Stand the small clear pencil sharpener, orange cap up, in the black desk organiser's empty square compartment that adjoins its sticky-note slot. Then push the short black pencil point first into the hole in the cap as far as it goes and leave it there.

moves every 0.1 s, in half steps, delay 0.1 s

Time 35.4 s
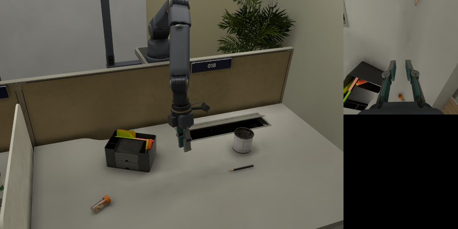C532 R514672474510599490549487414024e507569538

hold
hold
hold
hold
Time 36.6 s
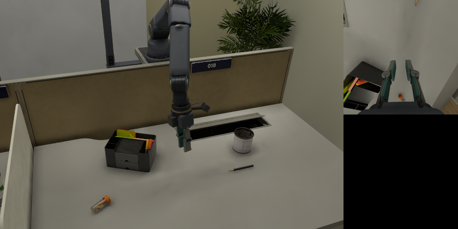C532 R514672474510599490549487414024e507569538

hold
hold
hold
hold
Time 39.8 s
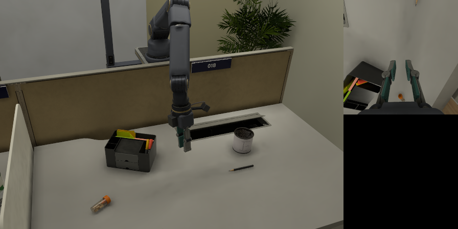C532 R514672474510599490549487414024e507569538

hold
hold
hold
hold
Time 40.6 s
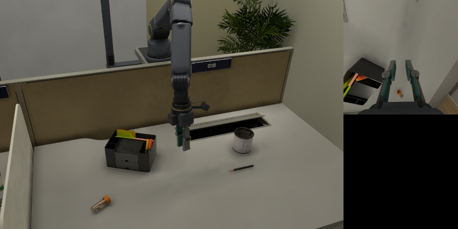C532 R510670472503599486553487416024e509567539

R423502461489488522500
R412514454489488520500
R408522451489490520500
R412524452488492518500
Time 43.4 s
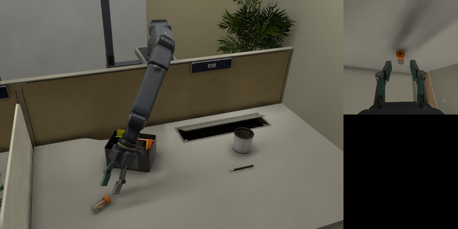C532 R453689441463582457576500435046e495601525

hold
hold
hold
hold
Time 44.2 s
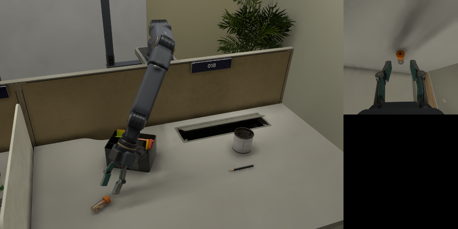C532 R453689441463582457576500435046e495601525

R492534492
R490540492
R492536490
R493528492
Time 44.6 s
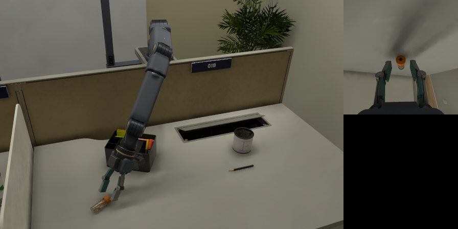C532 R451697439463582457576500435046e491610524

R497518495
R498508498
hold
hold
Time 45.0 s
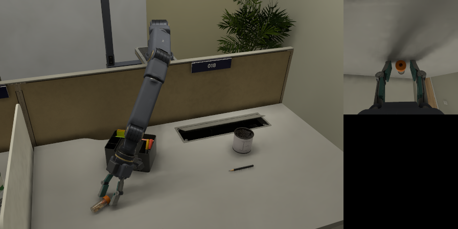C532 R450699439463582457576500435046e490613524

hold
hold
hold
hold
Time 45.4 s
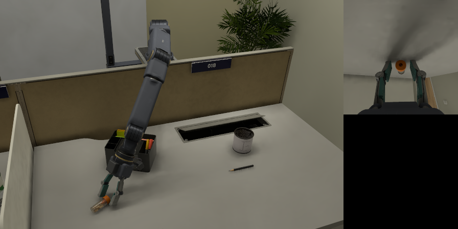C532 R450699439463582457576500435046e490613524

hold
hold
hold
hold
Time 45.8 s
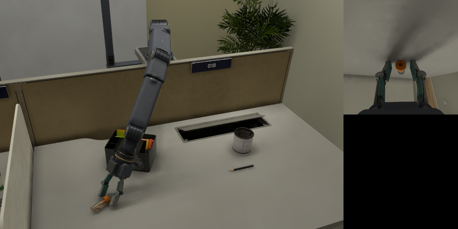C532 R451699439463582457576500435046e490613524

hold
hold
hold
hold
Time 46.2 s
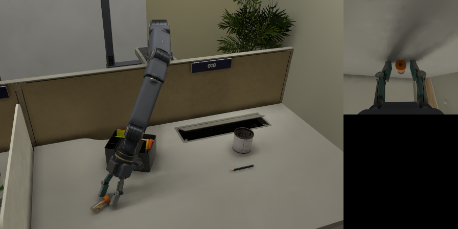C532 R450699439463582457576500435046e490613524

hold
hold
R500500500500500500478
hold
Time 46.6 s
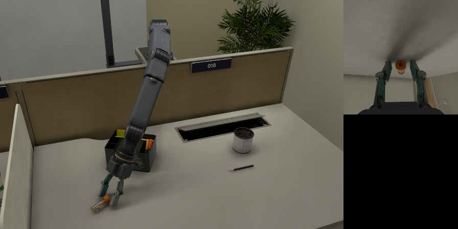C532 R450699439463582457576500435046e490613524

hold
hold
hold
hold
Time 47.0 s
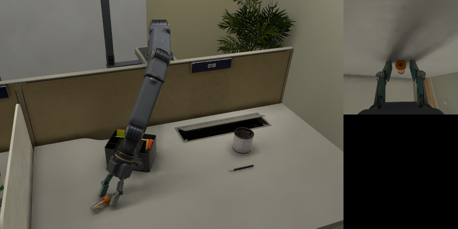C532 R450699439463582457576500435034e490613524

hold
hold
hold
hold
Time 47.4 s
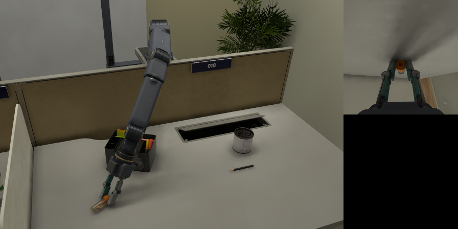C532 R450699439463582457576500435027e490613524

hold
hold
R500484502
R499468506501502496500
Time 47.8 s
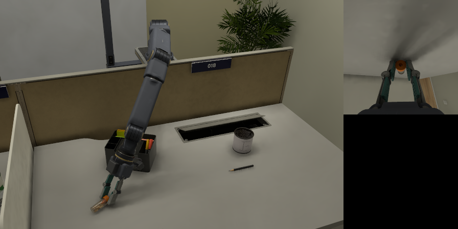C532 R450698439463582457576500435027e491612524

R499462512507506487500
R500462520513510476500
R498460526515514470500
R497458534515514468500
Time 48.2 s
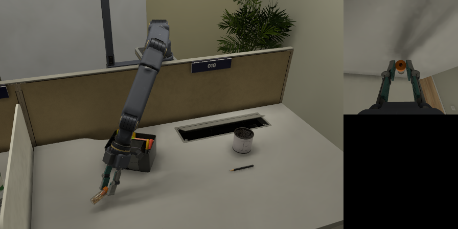C532 R450689443473590465571494430027e485601524

R497456540517514469500
R498456545517514469500
R497458551517514469500
R497458553515514468500
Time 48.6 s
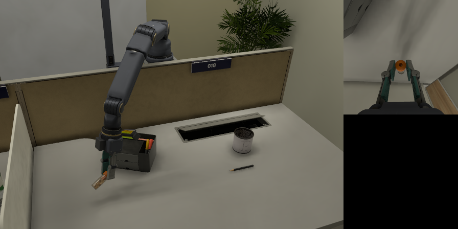C532 R450679454495598480559487421027e476589527

R496458556515514467500
R495460558517514467500
R495464560517514469500
R493466560517514469500
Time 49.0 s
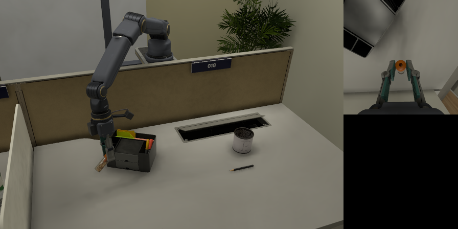C532 R449670467517598490547483413027e467580532

R493468560517514467500
R495470560517514467500
R495474558517514469500
R496476556517514469500
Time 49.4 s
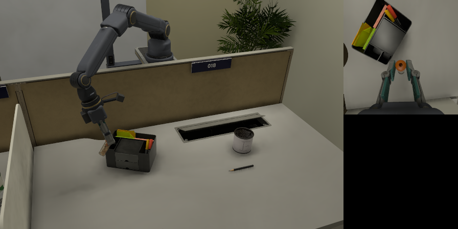C532 R448664478537593498535484408027e458576538

R497480553517514469500
R495484550517514469500
R496490546517514467500
R497494540517514467500
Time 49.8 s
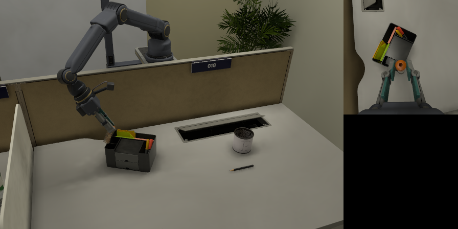C532 R447660489558581504521489403027e449577541

R497498532517514469500
R498502526515512470500
R500506518514510474500
R501508515511510480500
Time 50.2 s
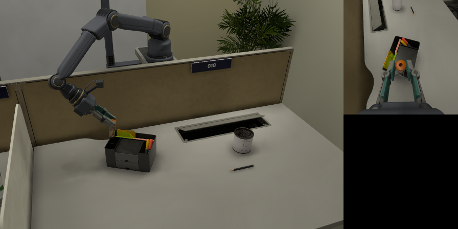C532 R447661495575566506510497401027e442584543

R500510508507506485500e495526495
R499512504504504493500e504522491
hold
R500502500500500498500
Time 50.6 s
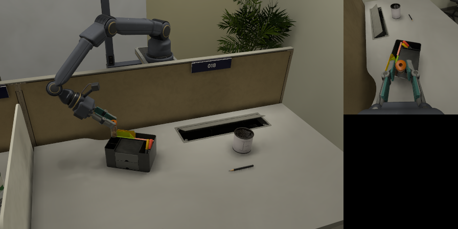C532 R447662496579561505507500400027e442588542

hold
hold
R500500500
hold
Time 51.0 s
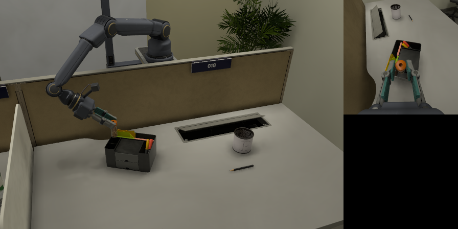C532 R447663496580560505507500400027e441589542

hold
hold
hold
hold
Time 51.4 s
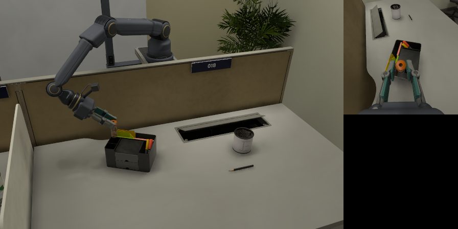C532 R447663496580560505507500400027e441588542

hold
hold
hold
hold
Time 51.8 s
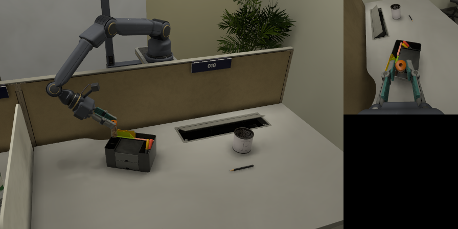C532 R447663496580560505507500400027e441588542

hold
hold
hold
hold
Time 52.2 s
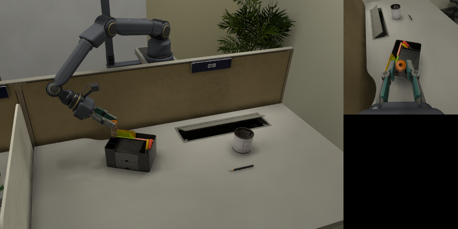C532 R447663496580560505507500400027e441588542

hold
hold
R500508500
R500518500502500502500
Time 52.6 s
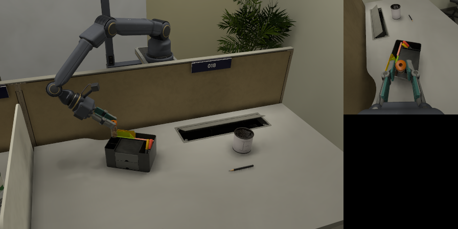C532 R447663496580560505507500400027e441589542

R498524500
R498528500
R500536500
R500540500
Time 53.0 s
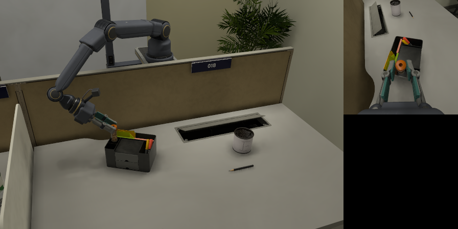C532 R447670496579561506507500400027e441594541

R500540500
R500534500
R500524500
R500514500
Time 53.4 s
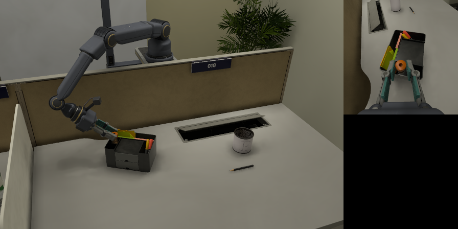C532 R447677496579561506507500400027e440599540

R500506500
hold
hold
hold
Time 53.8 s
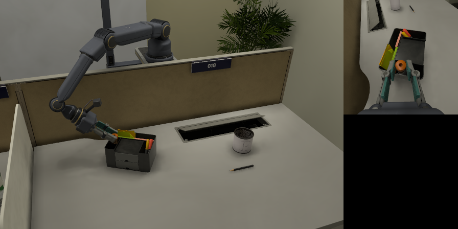C532 R447678496579561506507500400027e440600540

hold
R500500500500500500505
hold
hold
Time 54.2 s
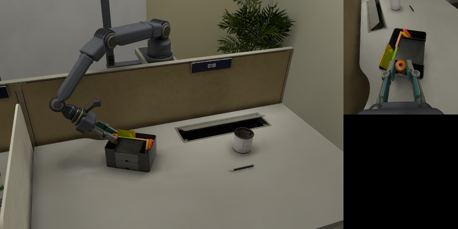C532 R447678496579561506507500400027e440600540

hold
hold
hold
hold
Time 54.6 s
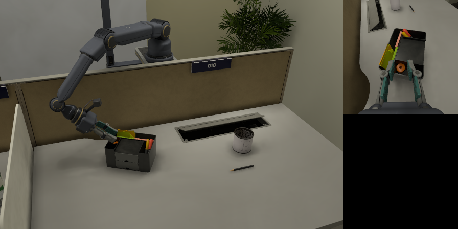C532 R447678496579561506507500400032e440600540

hold
hold
hold
hold
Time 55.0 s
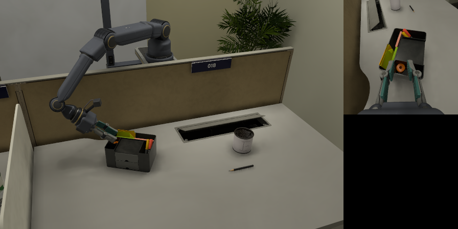C532 R447678496579561506507500400032e440600540

hold
hold
hold
hold
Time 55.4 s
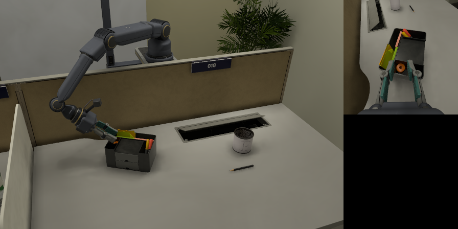C532 R447678496579561506507500400032e440600540

hold
hold
hold
hold
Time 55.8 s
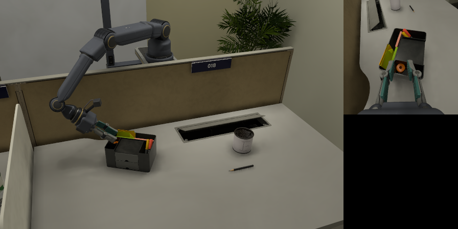C532 R447678496579561506507500400032e440600540

hold
hold
hold
hold
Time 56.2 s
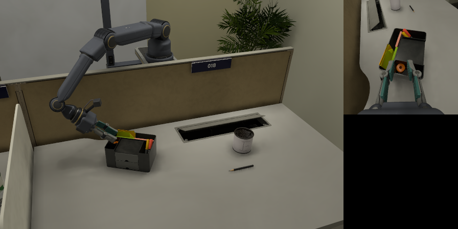C532 R447678496579561506507500400032e440600540

hold
hold
hold
hold
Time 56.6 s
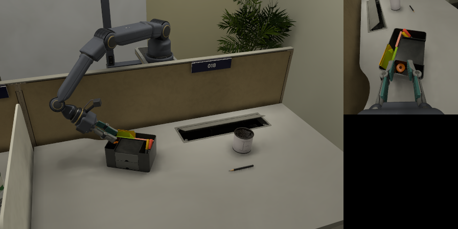C532 R447678496579561506507500400032e440600540

hold
hold
hold
hold
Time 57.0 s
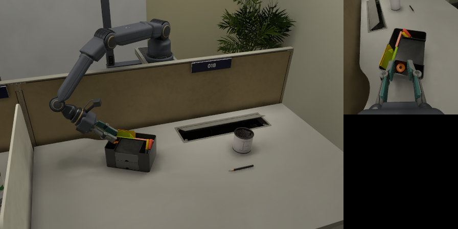C532 R447678496579561506507500400032e440600540

hold
hold
hold
hold
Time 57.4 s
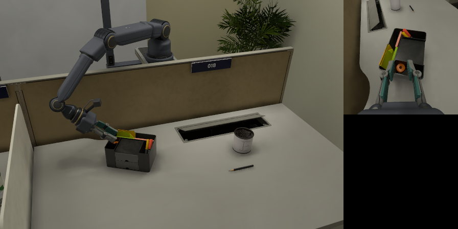C532 R447678496579561506507500400032e440600540

hold
hold
hold
hold
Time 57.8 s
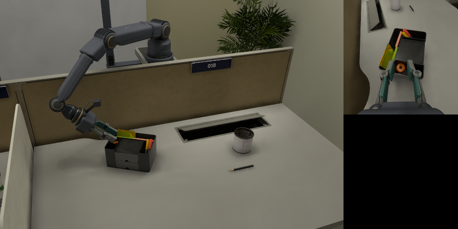C532 R447678496579561506507500400032e440600540

hold
hold
hold
hold
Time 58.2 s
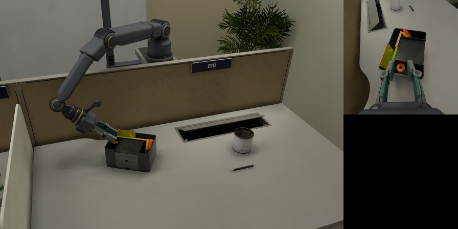C532 R447678496579561506507500400032e440600540

hold
hold
hold
hold
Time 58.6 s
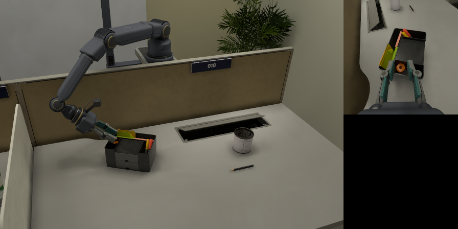C532 R447678496579561506507500400032e440600540

hold
hold
hold
hold
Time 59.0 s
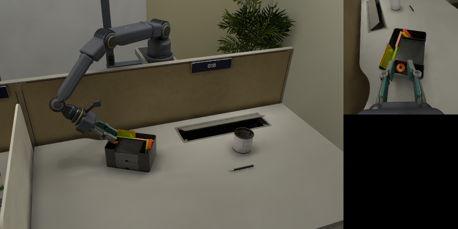C532 R447678496579561506507500400032e440600540

hold
hold
hold
hold
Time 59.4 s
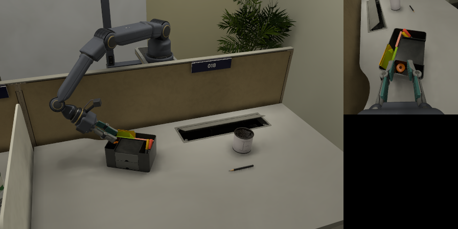C532 R447678496579561506507500400032e440600540

hold
hold
hold
hold
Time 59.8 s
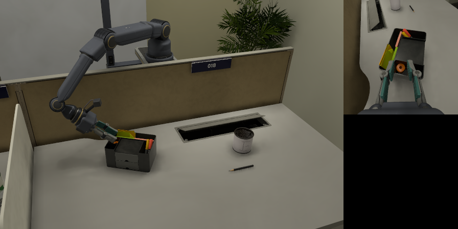C532 R447678496579561506507500400032e440600540

R508486500
R519472498499500504500
R542468493495498515500
R567472492492496525500
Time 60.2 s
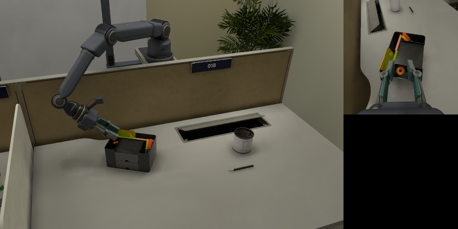C532 R452673495576565505507499400032e444590540

R586478492494494529500
R598486493494494529500
R604494492492496525500
R604498492493496521500
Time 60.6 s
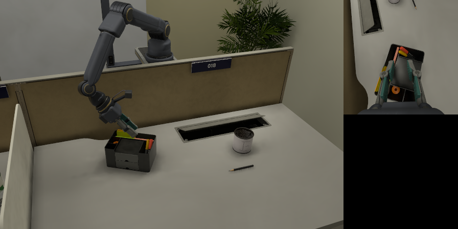C532 R472670493561580503511495401032e461572539

R604502492495496521500
R605504490496498520500
R605506490494498517500
R605510490494496517500
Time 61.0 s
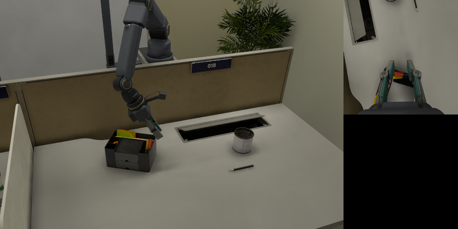C532 R495671491548588501515494401032e479564538

R605512490496496520500
R604512492496498520500
R605512490494498517500
R601514489494496517500
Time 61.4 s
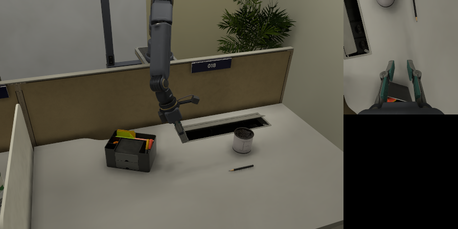C532 R521674489533594499518492402032e498564539

R603518490494496517500
R602520492494498519500
R603520490494498519500
R603522490494496519500
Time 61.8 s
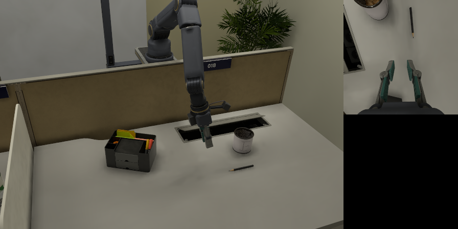C532 R541678487521598496522492403032e519570542

R600524491493496521500
R600526491493496523500
R599530489492496525500
R590534489492496527500
